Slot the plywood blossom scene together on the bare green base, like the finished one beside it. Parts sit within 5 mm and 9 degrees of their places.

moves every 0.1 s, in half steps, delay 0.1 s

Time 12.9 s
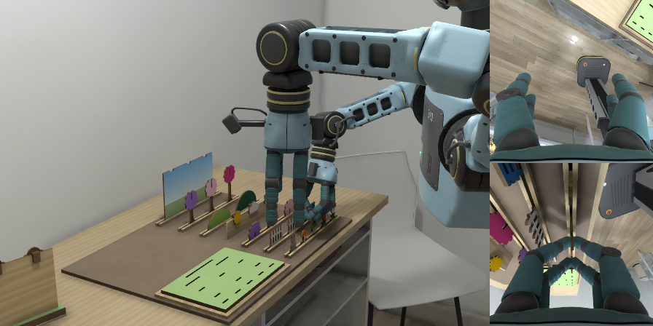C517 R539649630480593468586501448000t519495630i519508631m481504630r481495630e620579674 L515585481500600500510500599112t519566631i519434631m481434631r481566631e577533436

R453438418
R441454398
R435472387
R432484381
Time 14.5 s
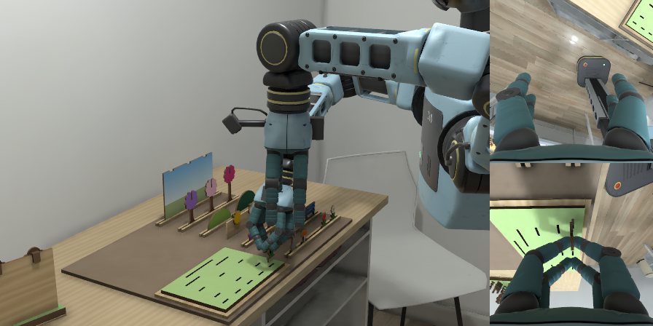C517 R511649585481593468586500448000t519495630i519508631m481504630r481495630e562571663 L515585480500600500510500599112t519566631i519434631m481434631r481566631e577533436

hold
hold
Rt500523486i500462470
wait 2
R504502499497498496500
R504504499495496493500
R504504499495496493500
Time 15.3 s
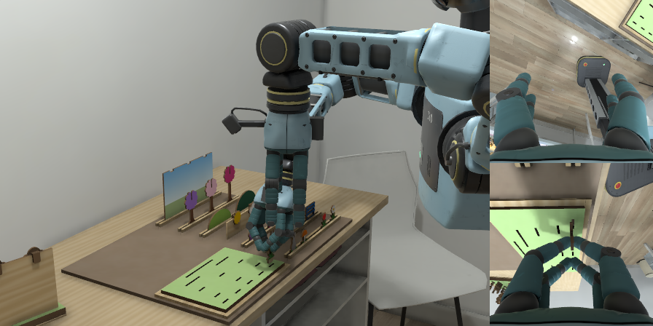C517 R511650585481593468586500448000t519494630i519508630m481504630r481495630e562571663 L515585480500600500510500599112t519566631i519434631m481434631r481566631e577533436

R502504500
R502506500
R502506500
R502506500
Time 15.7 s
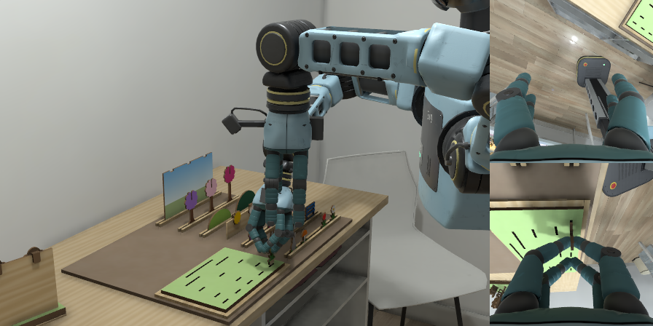C517 R511650585484592465587496450000t519494630i519508630m481504630r481495630e561572663 L515585480500600500510500599112t519566631i519434631m481434631r481566631e577533436

R502506500
hold
hold
R502500502
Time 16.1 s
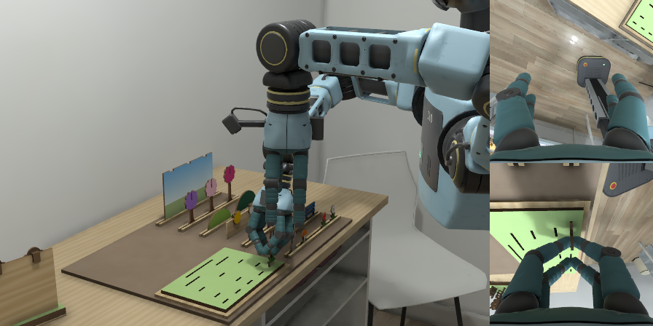C517 R511651585484592465587496450000t519494630i519508630m481504630r481495630e561572662 L515585480500600500510500599112t519566631i519434631m481434631r481566631e577533436

hold
hold
hold
hold
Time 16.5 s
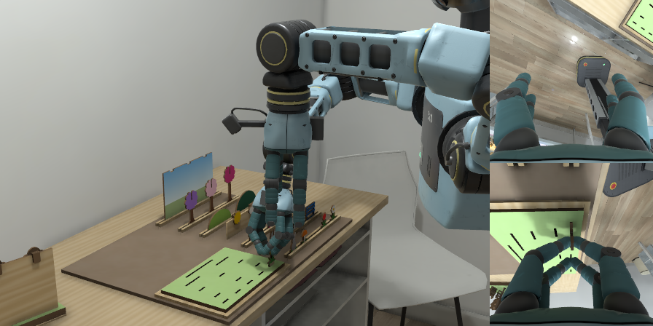C517 R511652585484592465587496450000t519494630i519508630m481504630r481495630e561572662 L515585480500600500510500599112t519566631i519434631m481434631r481566631e577533436

R502502500
R502506500
R502508500
R502510502
R502512502
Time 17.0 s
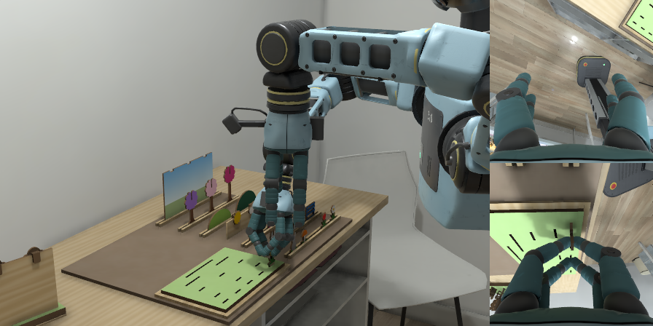C517 R511652585484592465587496450000t519494630i519508630m481504630r481495630e561573662 L515585480500600500510500599112t519566631i519434631m481434631r481566631e577533436

R502512502
hold
hold
hold
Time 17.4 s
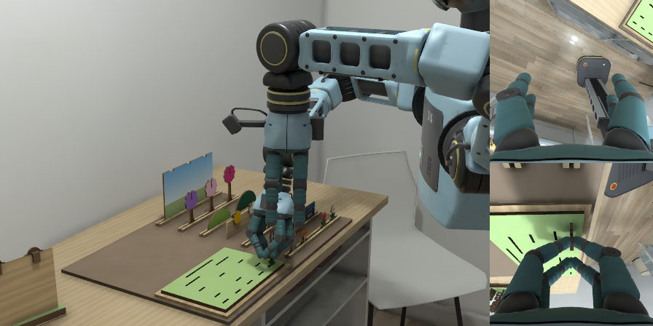C517 R511654585484592465587496450000t518495630i519508630m481504630r481495630e561573662 L515585480500600500510500599112t519566631i519434631m481434631r481566631e577533436

R502502500t500518491i500469479m500471480r500527481
R502500500t500506498i500488495m500489495r500510495
Rt500499500i500501500m500501500r500499500
Rt500497500i500503500m500503500r500497500
R502500500t500496500i500505500m500505500r500496500
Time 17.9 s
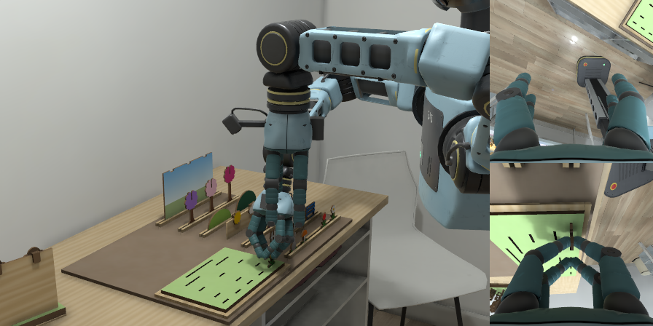C517 R511653585484592465586496450000t518493631i519509631m481505631r481493630e561573662 L515585480500600500510500599112t519566631i519434631m481434631r481566631e577533436

R502496500t500488500i500511500m500512500r500490500
R502484500t500490500i500509500r500490500
R503472504i500505500
R510462515
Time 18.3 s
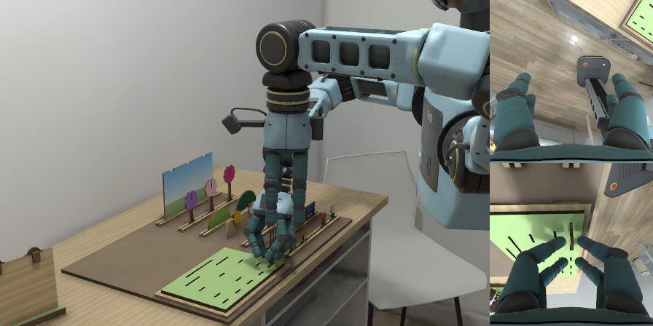C517 R511653585484592465587496450018t518483631i519518631m481515631r481485631e561573662 L515585480500600500510500599112t519566631i519434631m481434631r481566631e577533436

R521460533t500500501r500498501
R540466562500500502500m500501500e570486544
R555476592502502502500
R569486615503502504500
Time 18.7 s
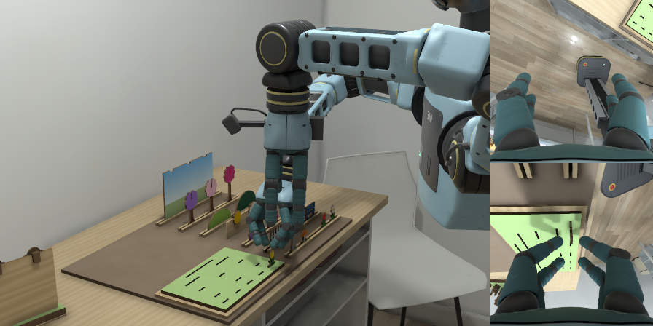C517 R514647589484592465586496450021t518481631i519519631m481519631r481481631e566571666 L515585480500600500510500599112t519566631i519434631m481434631r481566631e577533436

R574494624503502504500
R576504623503502504500
R571510612
R554520586504500501500
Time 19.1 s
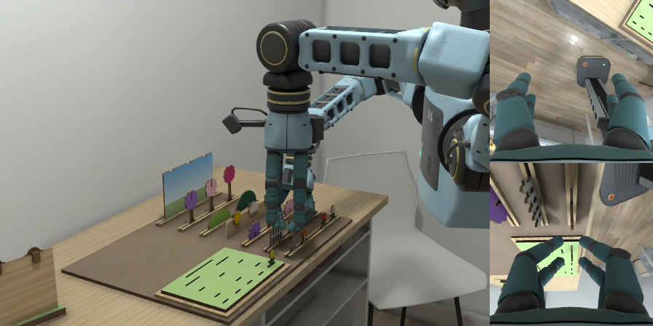C517 R525646607481592466586499449021t518481631i519519631m481519631r481481631e589573675 L515585481500600500510500599112t519566631i519434631m481434631r481566631e577533436

R537526557
R521524529
hold
R505506505
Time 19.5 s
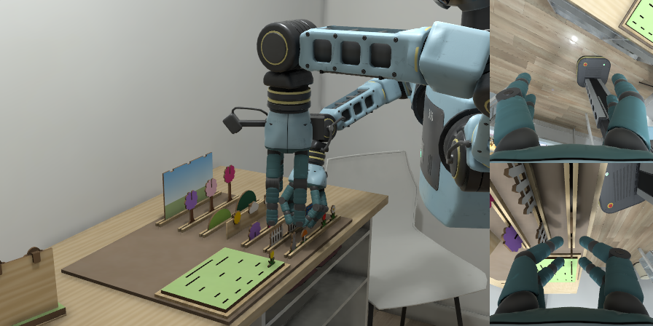C517 R532649618480593467586500449021t518481631i519519631m481519631r481481631e604576676 L515585481500600500510500599112t519566631i519434631m481434631r481566631e577533436

hold
hold
hold
hold
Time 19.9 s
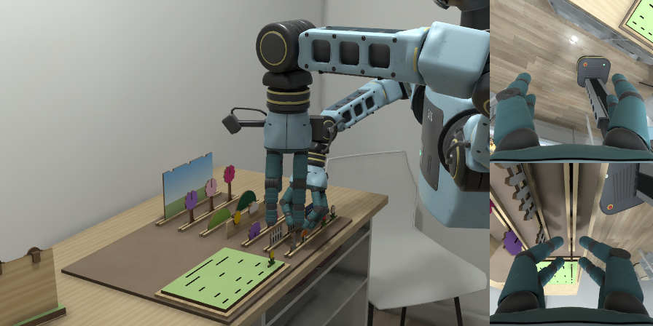C517 R532650619481593468586500449021t518481631i519519631m481519631r481481631e604576676 L515585481500600500510500599112t519566631i519434631m481434631r481566631e577533436

R502514500t500506500i500495500m500495500r500506500
R502526500
R502530500t500506500i500495500m500495500r500506500
R502526500t500506500i500495500m500495500r500506500
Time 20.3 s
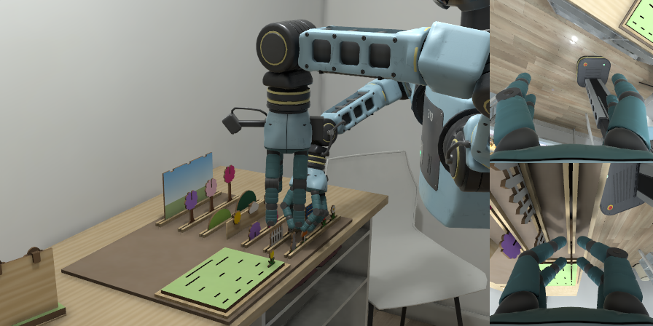C517 R532652619481593468586500449012t518486631i519515631m481515631r481485631e604576676 L515585481500600500510500599112t519566631i519434631m481434631r481566631e577533436

Rt500506500i500495500m500495500r500506500
Rt500506500i500495500m500495500r500506500
Rt500505500i500495500m500495500r500506500
Rt500501500i500499500m500495500
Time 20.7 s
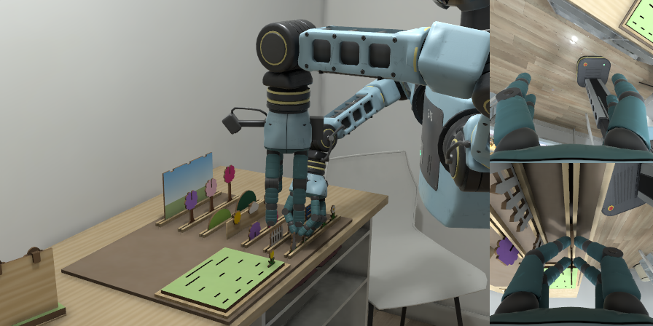C517 R532655619481593468586500449001t518493632i519511631m481510631r481492632e602576676 L515585481500600500510500599112t519566631i519434631m481434631r481566631e577533436

Rt500503499i500498499m500499500r500502499
Rt500513494i500483492m500485492r500516491
Rt500522487i500469481m500471481r500529480
Rt500527481i500461470m500464471r500536470
Rr500535471
hold
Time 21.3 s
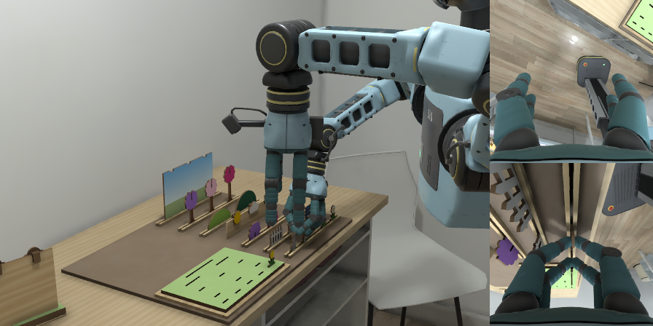C517 R532655619481593468586500449000t518496631i519509631m481506630r481496630e602576676 L515585481500600500510500599112t519566631i519434631m481434631r481566631e577533436

R502488498t500525483
R502474498
R502448498
R499428494
R488416478
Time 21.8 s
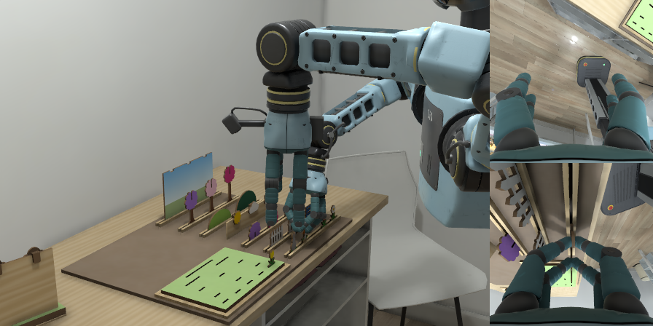C517 R532652619481593468586500449000t518496630i519509631m481506630r481496630e603576676 L515585481500600500510500599112t519566631i519434631m481434631r481566631e577533436

R474418453
R457434424498500500500
R446452401e378466485 Le500500502
R437472386
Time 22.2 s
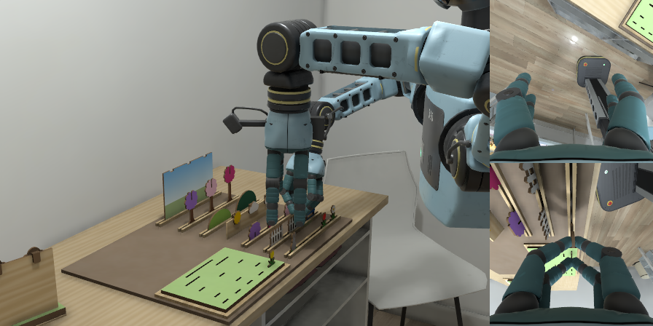C517 R529639613481593468586500449000t518496630i519509631m481506630r481496630e599574676 L515585481500600500510500599112t519566631i519434631m481434631r481566631e577533436

R434486381
R434498379
R434508379
R437524383e367488416
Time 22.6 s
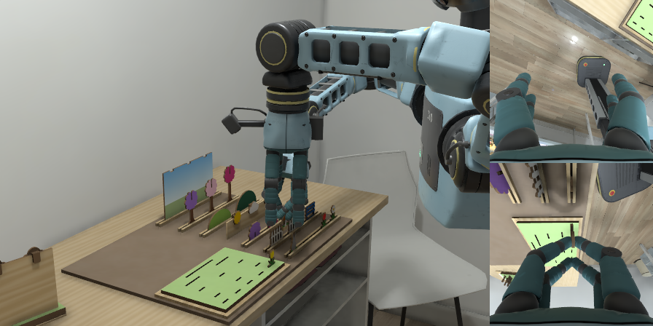C517 R518636596481593468586500449000t518496630i519509631m481506630r481496630e576568671 L515585481500600500511500599112t519566631i519434631m481434631r481566631e577533436

R440540390
R454554416
R471564444
R485558472
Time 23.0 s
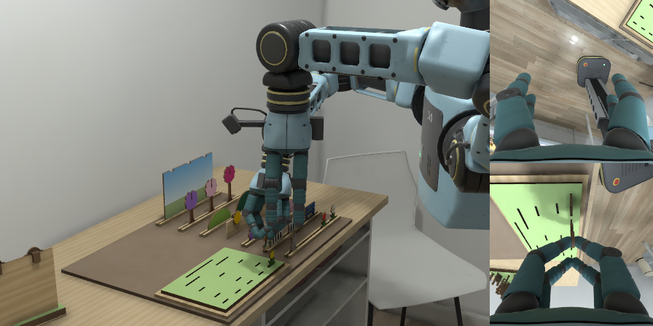C517 R508641579481593468586500449000t518496630i519509631m481506630r481496630e557567659 L515585480500600500510500599112t519566631i519434631m481434631r481566631e577533436

R496548490
R500530498
hold
hold
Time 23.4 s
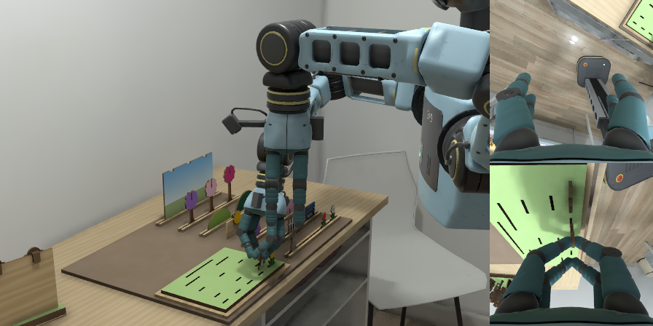C517 R506649575481593468586500449000t518496630i519509631m481506630r481496630e553571655 L515585480500600500511500599112t519566631i519434631m481434631r481566631e577533436

hold
R502500502
hold
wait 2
R503498504
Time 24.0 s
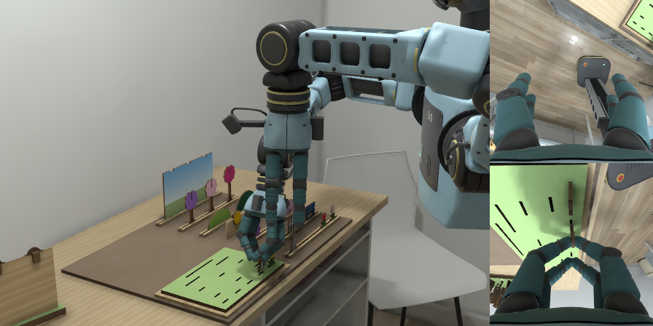C517 R506650575480592467586500449000t518496630i519509631m481506630r481496630e552571655 L515585480500600500510500599112t519566631i519434631m481434631r481566631e577533436

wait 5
Rt500524484i500461469
R502500500
hold
hold
hold
R498502502497500494500
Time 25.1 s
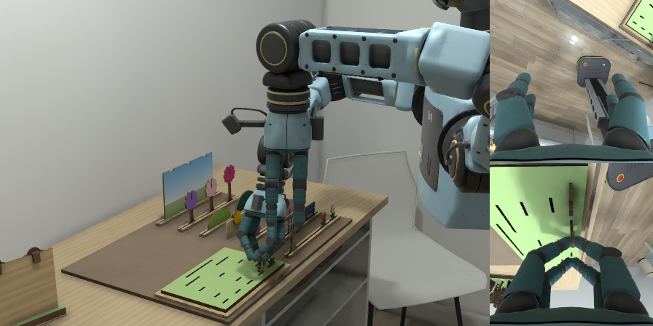C517 R506650575480592467586500449000t518496631i519509631m481506630r481496630e553571655 L515585480500600500510500599112t519566631i519434631m481434631r481566631e577533436

R497504505494500489500
R497506505494500487500
R498506502
R500506502
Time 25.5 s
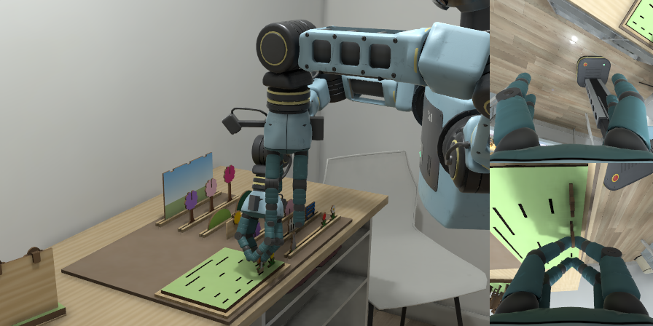C517 R505651576485593465586494449000t518496631i519509631m481506630r481496630e553572655 L515585480500600500510500599112t519566631i519434631m481434631r481566631e577533436

R502506500
R502506502
R502506502
hold
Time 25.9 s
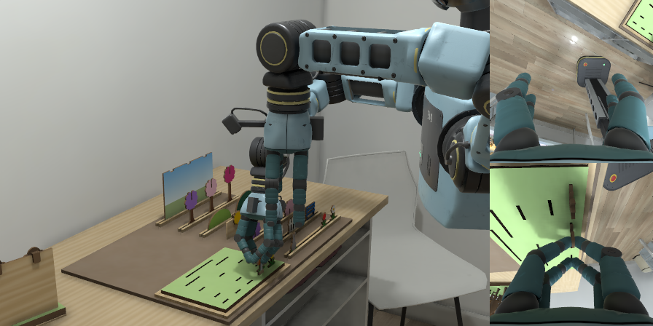C517 R505652575486593465586493449000t518496630i519509631m481506630r481496630e552573655 L515585480500600500510500599112t519566631i519434631m481434631r481566631e577533436

hold
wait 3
R502502500
R502506500
R502508500
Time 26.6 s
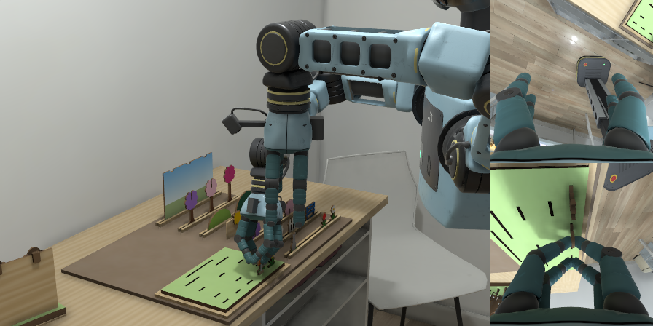C517 R505652576486593465586493449000t518496630i519509631m481506630r481496630e552573654 L515585480500600500510500599112t519566631i519434631m481434631r481566631e577533436

R502512500
R502512500
R502512502
R502512502
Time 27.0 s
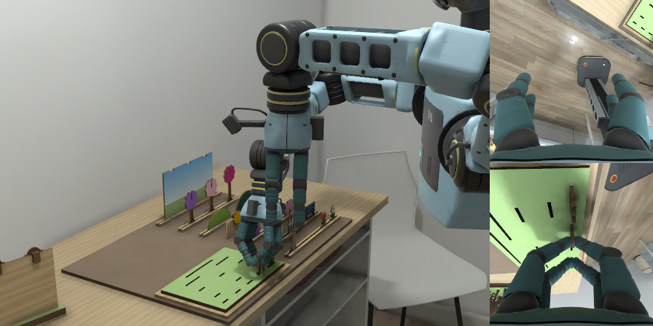C517 R505653575486593465586493449000t518496630i519509631m481506630r481496630e552574654 L515585480500600500510500599112t519566631i519434631m481434631r481566631e577533436

hold
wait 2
R502502500t500513493i500478487m500480488r500520488
R502500500t501500500i500501500m500501500r500501500
Rt500498500i500502500m500502500r500498500
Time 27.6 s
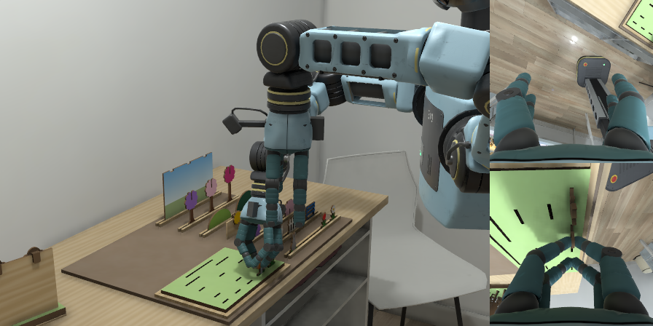C517 R505654576486593465586493449000t518495631i519510631m481507630r481496630e552574654 L515585480500600500510500599112t519566631i519434631m481434631r481566631e577533436

Rt500496500i500504500m500503500r500496500
Rt500488500i500509500m500509500r500489500
R502496502t500486500i500511500m500509500r500488500
R502486502t500491500i500506500m500508500
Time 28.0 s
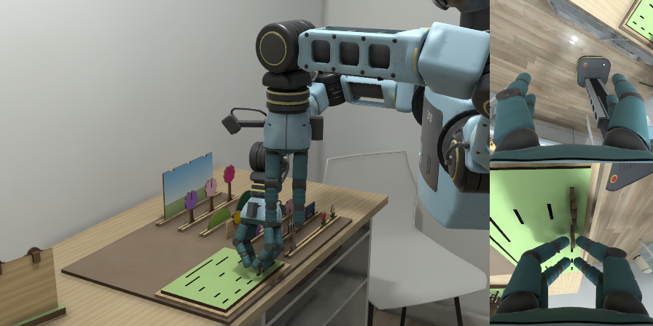C517 R505654575486593465586493449013t518487631i519516631m481513631r481489631e552574654 L515585480500600500510500599112t519566631i519434631m481434631r481566631e577533436

R505474503t500497500i500501500e503482504 Le500498500
R510464515
R521458533r500498500
R538460563500500502500
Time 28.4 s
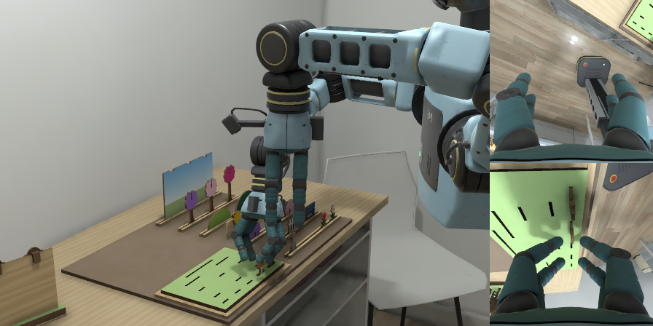C517 R506651576486593465586493449022t518481631i519520631m481519631r481482631e553572655 L515585480500600500510500599112t519566631i519434631m481434631r481566631e577533436

R553466589
R564476607500500502500
R571484616502500502500
R574490620502500502500
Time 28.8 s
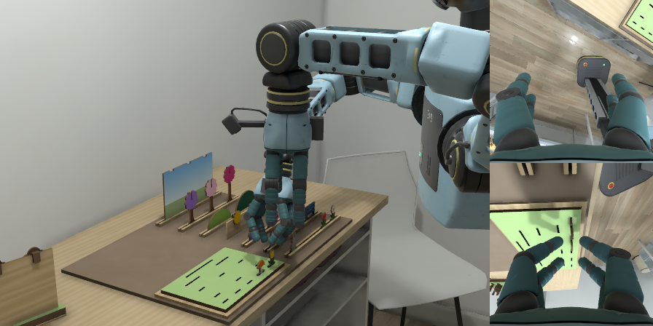C517 R514645590485592465586495449022t518481631i519519631m481519631r481481631e564570665 L515585480500600500510500599112t519566631i519434631m481434631r481566631e577533436

R574494622502500502500
R574496622502500502500
R574498622502500502500
R576498621502500502500
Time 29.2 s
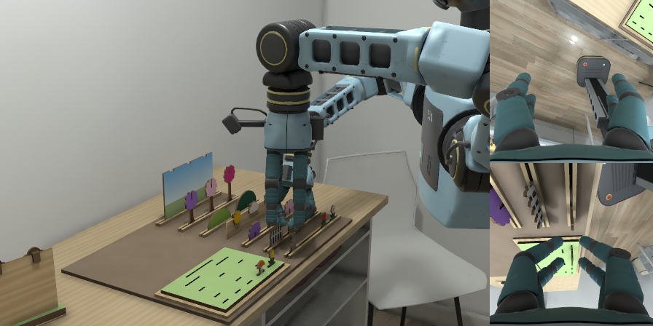C517 R525644608483592466586496448022t518481631i519519631m481519631r481481631e588573674 L515585480500600500510500599112t519566631i519434631m481434631r481566631e577533436

R574498620502500502500
R574500622502500502500e653532484
R574502622504500501500e641534471
R574504622
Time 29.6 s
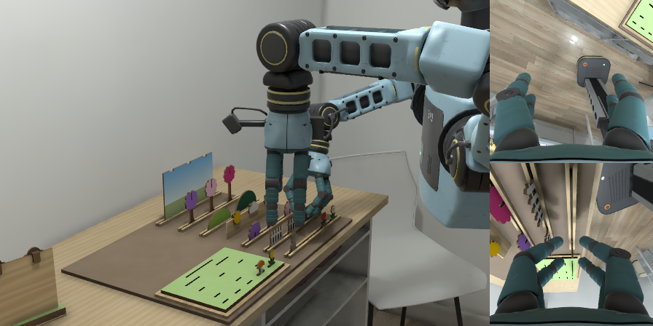C517 R537644627482592466586498448022t518481631i519519631m481519631r481481631e613577675 L515585481500600500510500599112t519566631i519434631m481434631r481566631e577533436

R574506620502500502500
R571508614
R565512605502500502500
R551518579e550508472
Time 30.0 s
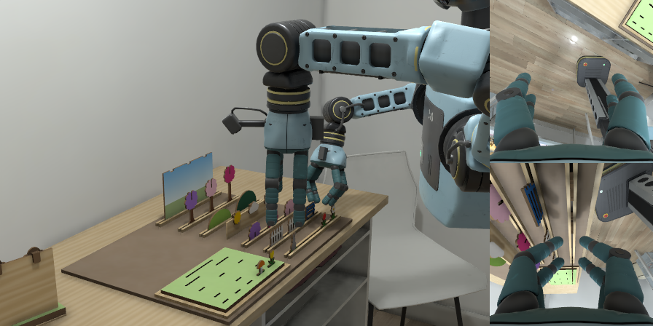C517 R548645645480592467585499448022t518481631i519519631m481519631r481481631e632581669 L515585481500600500510500599112t519566631i519434631m481434631r481566631e577532436

R535522553
R519518529
hold
hold
